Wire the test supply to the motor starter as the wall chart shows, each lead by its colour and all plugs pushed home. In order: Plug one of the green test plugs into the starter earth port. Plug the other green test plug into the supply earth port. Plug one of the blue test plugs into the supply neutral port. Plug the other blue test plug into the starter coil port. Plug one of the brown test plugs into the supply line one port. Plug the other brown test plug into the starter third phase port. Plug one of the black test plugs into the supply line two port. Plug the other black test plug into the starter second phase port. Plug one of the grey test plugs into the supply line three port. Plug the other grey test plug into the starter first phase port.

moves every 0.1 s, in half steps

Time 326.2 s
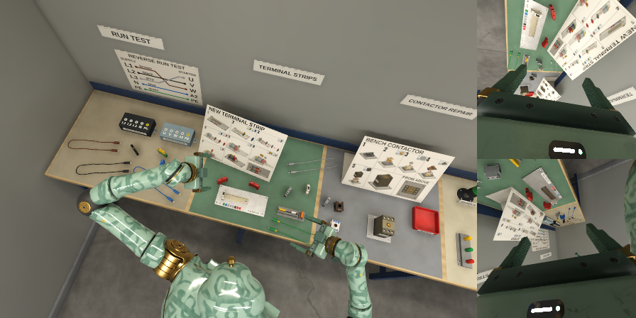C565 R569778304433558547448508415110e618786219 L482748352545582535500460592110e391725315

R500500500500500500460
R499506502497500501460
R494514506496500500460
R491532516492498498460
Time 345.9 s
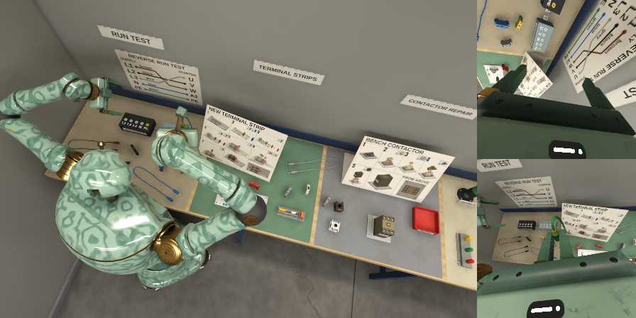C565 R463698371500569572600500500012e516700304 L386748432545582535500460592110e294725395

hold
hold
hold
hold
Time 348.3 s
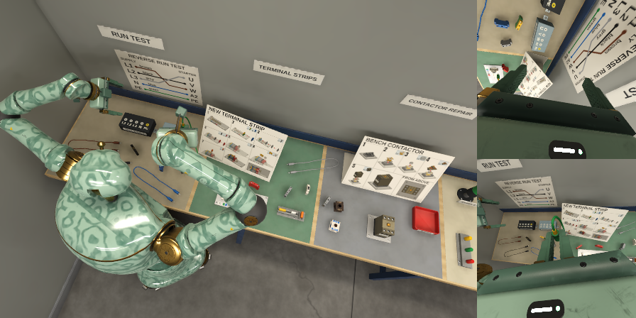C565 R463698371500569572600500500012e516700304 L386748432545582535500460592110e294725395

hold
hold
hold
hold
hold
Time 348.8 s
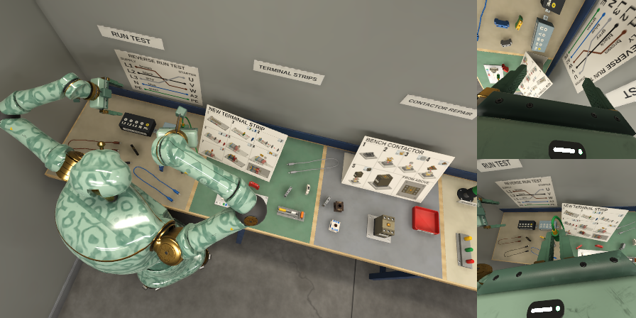C565 R463698371500569572600500500012e516700304 L386748432545582535500460592110e294725395

R499500497
R498506499
R498514504
R500526509500496500500
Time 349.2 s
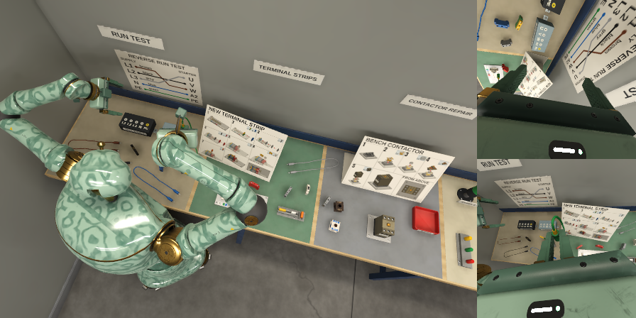C565 R463700371500569572600500500012e517701304 L386748432545582535500460592110e294725395

R499538515
R497554521500494500500
R494566528500492500500
R493580537500492500500
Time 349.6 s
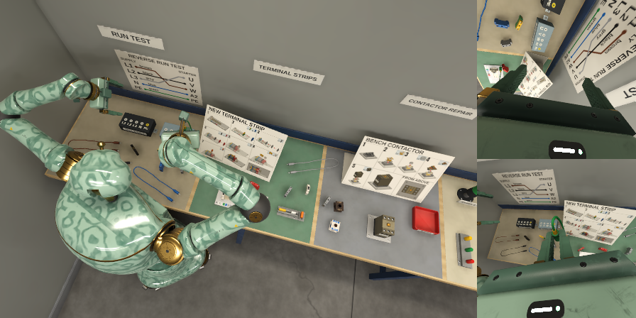C565 R462713377496569572600500505012e520708308 L386748432545582535500460592110e294725395

R489592544500494500500
R486598551500494500500e510560544
R483602557e505562549
R482602563502498501500e498560549
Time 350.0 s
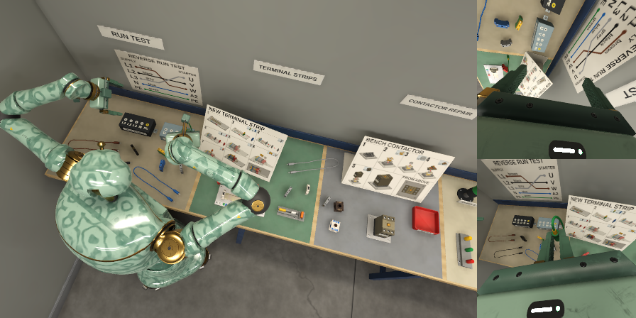C565 R459735389494569572600500508012e522721317 L386748432545582535500460592110e295725395

R478600565502498501500e494558549
R475598566e487556552
R476596569
R477594572502500501500e478542545
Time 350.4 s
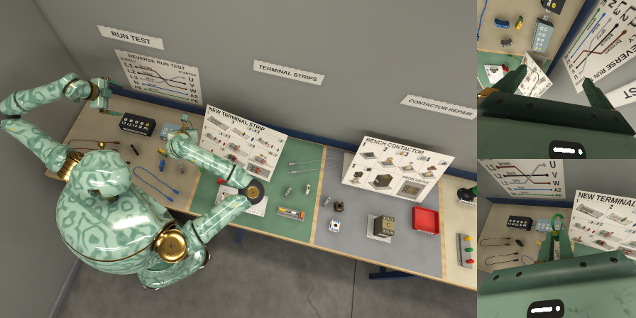C565 R454757404493569572600500509012e520733328 L386748432545582535500460592110e295725395

R476594573504498502500e474544543
R477596572504496500500e477548538
R481598572506494501500e474550536
R484596571506492501500
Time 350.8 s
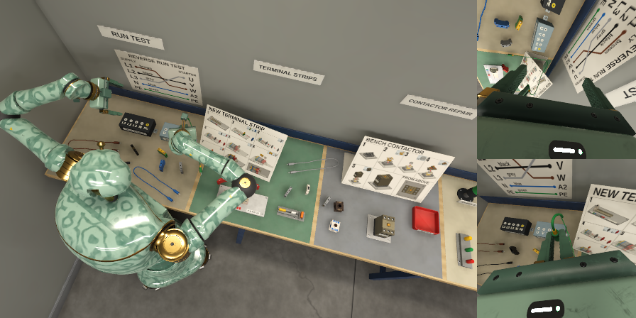C565 R449779420490567574599501513012e514743337 L386748432545582535500460592110e294725395

R485598569508488502500
R487598566509486500500
R489600562511484501500
R490596556510484503500
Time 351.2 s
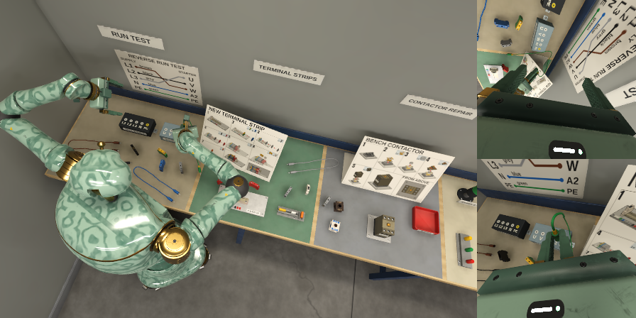C565 R446801434481562576597501524012e508759341 L386748432545582535500460592110e295725395

R492592548508486502500
R495582538507488499500
R497572530507488499500
R501558523506490501500
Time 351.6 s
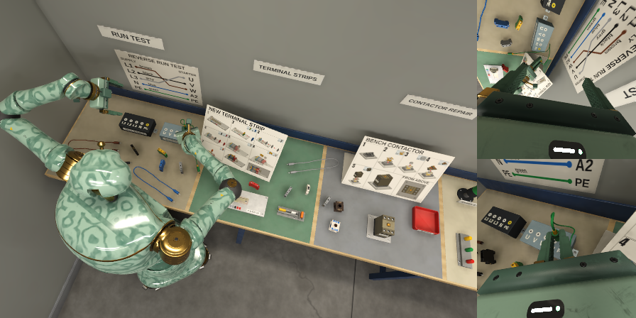C565 R444818441472559576594500534012e502772343 L386748432545582535500460592110e295725395

R502546517504494500500
R503532511503496499500e487524499
R502522505
R502510501
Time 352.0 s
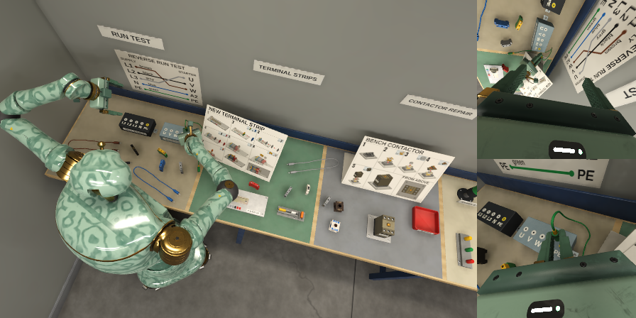C565 R444825443470557576593500536012e499777343 L386748432545582535500460592110e295725395

R503506499500500500500
hold
R500500500
hold
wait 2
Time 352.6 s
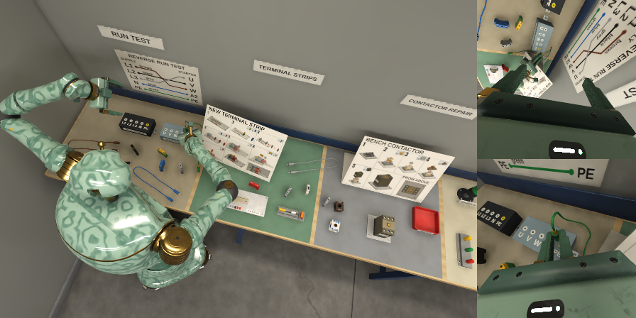C565 R444825443470557576593500536012e499777342 L386748432545582535500460592110e295725395

R500506500
R502514501
R503520499
R501522498
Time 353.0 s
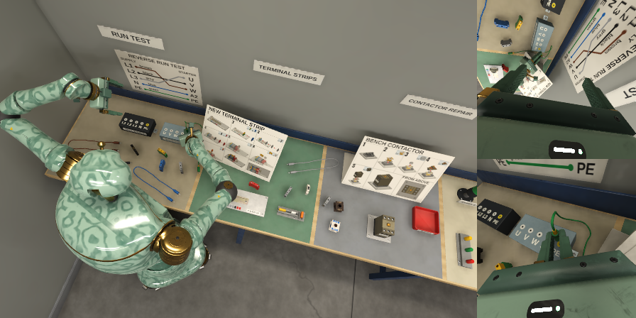C565 R444829444470557576593500536012e498779342 L386748432545582535500460592110e295725395

R500522500
R500520500
R500516500
R500512500
